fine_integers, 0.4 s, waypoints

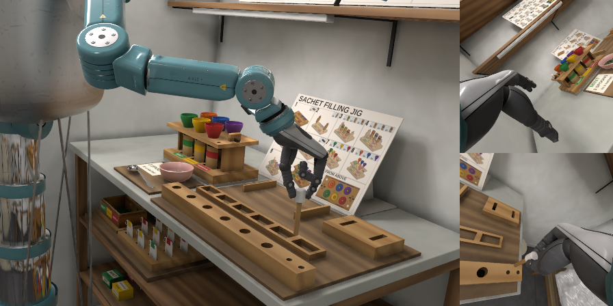R -120 -722 186, -1 0 -100, 34 -94 0, 6, tips 16 32 124, 15 61 125, 7 45 63. L 464 101 231, 27 -44 -86, -45 73 -51, 96, tips 15 12 123, 21 -106 124, 4 -106 125. Base. Camera -1029 -821 495, 93 25 -26, 28 -96 7
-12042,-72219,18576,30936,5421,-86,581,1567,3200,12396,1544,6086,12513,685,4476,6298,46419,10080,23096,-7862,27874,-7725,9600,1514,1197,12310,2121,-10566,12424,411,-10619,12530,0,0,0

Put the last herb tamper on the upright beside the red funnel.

-3411,-66753,20514,30958,5438,-25,0,1772,5305,11681,1946,3983,11715,682,4481,6285,46451,10093,23147,-7856,27874,-7725,9600,1513,1197,12310,2122,-10566,12424,412,-10619,12530,2,-2,0
